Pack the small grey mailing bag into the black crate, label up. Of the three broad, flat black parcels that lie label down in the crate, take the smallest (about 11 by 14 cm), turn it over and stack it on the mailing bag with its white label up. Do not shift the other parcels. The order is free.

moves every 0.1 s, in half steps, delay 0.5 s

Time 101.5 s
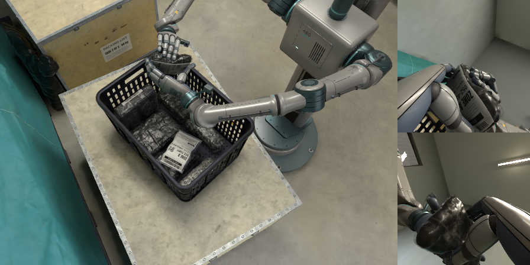C565 R481711411487516402532407481079t520495623i520589623m503588623r488591619l472584606e525707529 L481711415491501600596528508093t515534609i521376606m503381617r487383613l472390593e593713382

Lt501483507i500510505m501506502
Rt496516501 Lt501485506i500510505m501506502l500501500
Ri500494500 Lt501485506i500511505m501507502l500501501
Lt500484505
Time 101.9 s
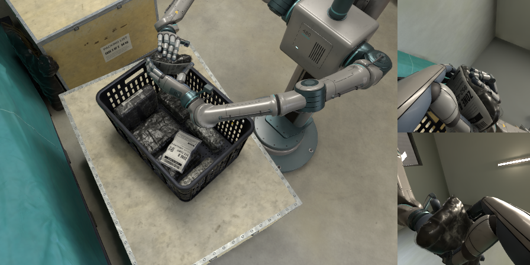C565 R481711411487516402532407481079t520494623i520589623m504587623r488591619l472584606e525707529 L481711415491501600596528508093t515526614i521381609m503383616r487383613l472392594e593713382

Li500511505m501507502l500501501
Rt496517501 Lt500484504
Lt500483504i500512505m501508503l500502501
Li500512505l500502501
Lm501508503l500502501
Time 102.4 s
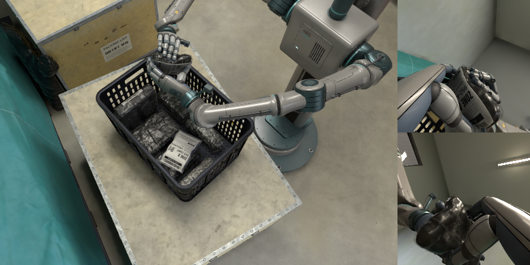C565 R481711411487516402532407481079t520494623i521589623m504587623r488591619l472584606e525707529 L481711415491501600596528508093t515520618i521384611m503385616r487385614l472392594e593713382

Lt500484504i500512505
Lt500483504m501508503l500501501
Lm501508503l500501501
Rm500493499 Lt500483504i500512505m501509503l500502501
Rt495506502i500505499m500504498r500508498l499510497 Lt500482504
